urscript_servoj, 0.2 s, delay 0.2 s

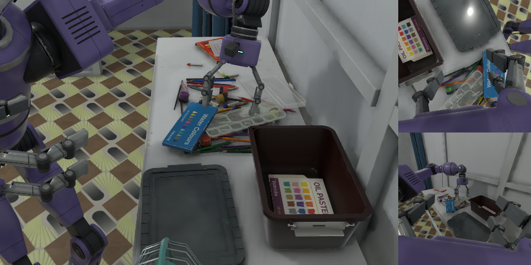R joints 66 48 13 114 -56 77 -19, 493 -69 365, -7 100 -7, 98 6 -17, 128. L joints -32 96 69 108 -62 83 -41, 447 399 164, 8 -33 -94, -86 -50 10, 104. Torso joints 368. Camera 960 -269 693, -55 59 -59, 73 68 0
servoj([1.1464, 0.8292, 0.2327, 1.9925, -0.9829, 1.3407, -0.3335]) # right
rq_move(0) # right
servoj([-0.5501, 1.6836, 1.2021, 1.8845, -1.0788, 1.4491, -0.7155]) # left
rq_move(47) # left
set_torso([0.368])

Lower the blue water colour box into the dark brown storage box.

servoj([1.1487, 0.8309, 0.2330, 1.9920, -0.9827, 1.3408, -0.3320]) # right
servoj([-0.5763, 1.4096, 1.1763, 2.0493, -1.0009, 1.4494, -0.9342]) # left
rq_move(39) # left
set_torso([0.367])
